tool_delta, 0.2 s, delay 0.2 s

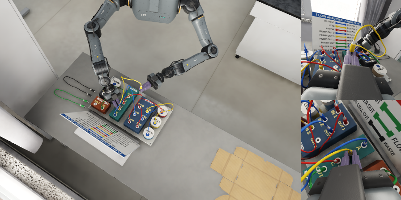R -148 1418 612, 36 80 -48, -80 0 -60, 12. L 1 1325 693, -80 0 -59, -59 0 80, 4. Base. Camera 2249, 4 91 42, 100 -4 0

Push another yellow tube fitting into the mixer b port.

R497501502500499500488 L500501499500500500496 B500500500
